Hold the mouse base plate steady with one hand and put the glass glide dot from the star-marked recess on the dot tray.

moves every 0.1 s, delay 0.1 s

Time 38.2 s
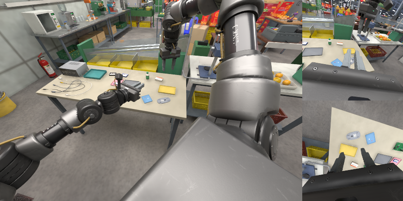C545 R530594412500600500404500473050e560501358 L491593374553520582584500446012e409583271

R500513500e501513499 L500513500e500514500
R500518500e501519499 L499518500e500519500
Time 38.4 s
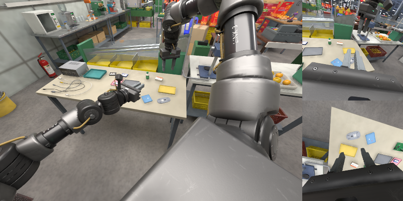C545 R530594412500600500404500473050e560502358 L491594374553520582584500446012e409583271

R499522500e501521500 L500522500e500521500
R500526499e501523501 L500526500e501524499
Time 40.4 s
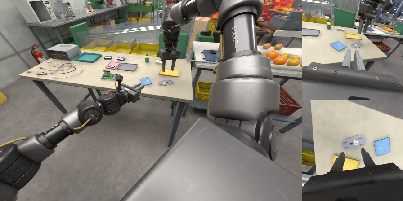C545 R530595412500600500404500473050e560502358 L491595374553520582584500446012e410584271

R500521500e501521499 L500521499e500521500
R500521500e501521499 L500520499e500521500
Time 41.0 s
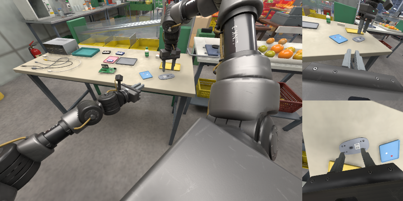C545 R530594412500600500404500473050e560501358 L491594374553520582584500445012e410583271

hold
L500500500
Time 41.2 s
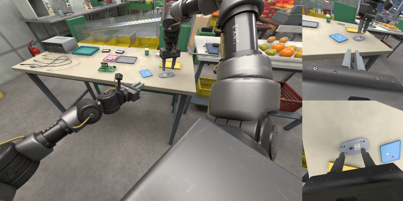C545 R530593412500600500404500473050e560501357 L491593374553520582584500445012e409583271

hold
hold
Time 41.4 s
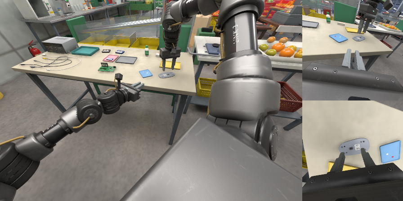C545 R530593412500600500404500473050e560501357 L491593374553520582584500446012e409583271

hold
R500506499
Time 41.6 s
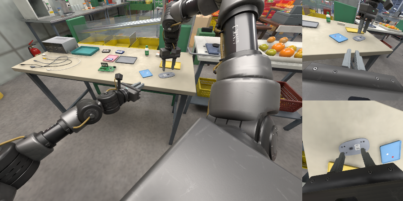C545 R530593412500600500404500473050e560501357 L491593374553520582584500446012e409583271

R500511499500499501500
R500516499
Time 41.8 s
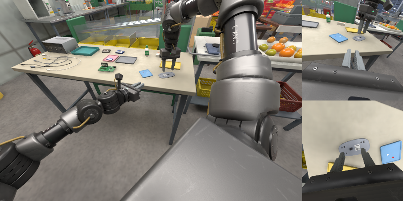C545 R530596412500600500404500472050e560502358 L491593374553520582584500446012e410583271

R499516500
R499514500
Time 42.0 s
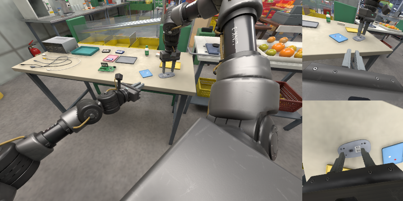C545 R530599411499600500404499472050e561504359 L491593374553520582584500446012e409583271

R499511500
R500509499
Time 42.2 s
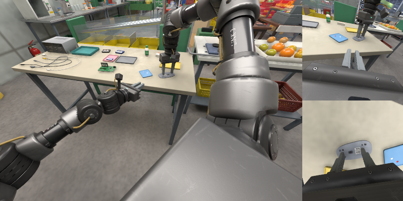C545 R530601412499600500404499472050e561505360 L491593374553520582584500446012e410583271

R500508499501501500500
R499506497500505500500
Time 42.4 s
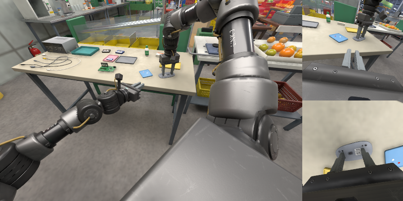C545 R530602412500600501404500472050e561506360 L491593374553520582584500446012e409583272

R499506494499509500500
R497506490499516500500
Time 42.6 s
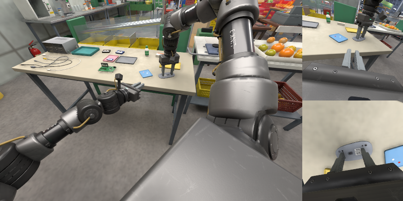C545 R530602411500600501403500478050e561506361 L491593374553520582584500446012e410583272

R496506486500522500500
R494506483500527500500
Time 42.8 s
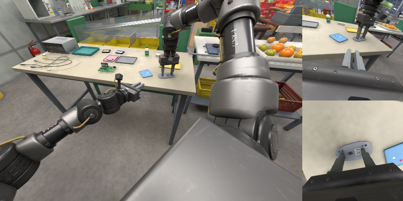C545 R529602409500600501401500488050e562506360 L491593374553520582584500446012e410583272

R493506482499531500500
R491506482499532501500
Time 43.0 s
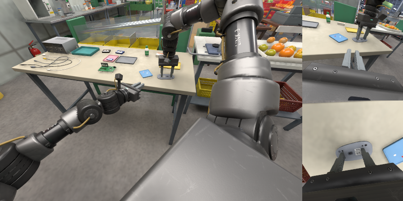C545 R527602405500600501401500512050e565506360 L491593374553520582584500446012e409583272

R490506482499532501500
R489507482499532500500
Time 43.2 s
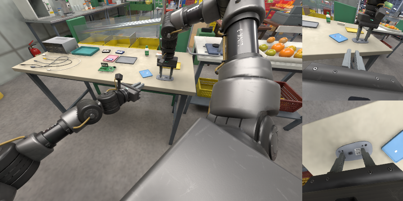C545 R525602401500600501406500534050e566506360 L491593374553520582584500446012e409583272

R488506483499533500500
R486506484500532501500
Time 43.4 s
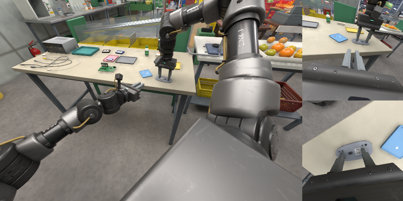C545 R523602398500600501416500554050e566507360 L491593374553520582584500446012e409583272

R485506486499532501500
R484506487499532501500
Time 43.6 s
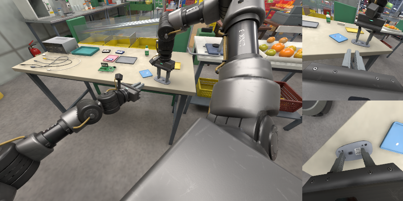C545 R520602395500600500429500571050e566507360 L491593374553520582584500446012e409583272

R483506488500533501500
R482506490500533500500
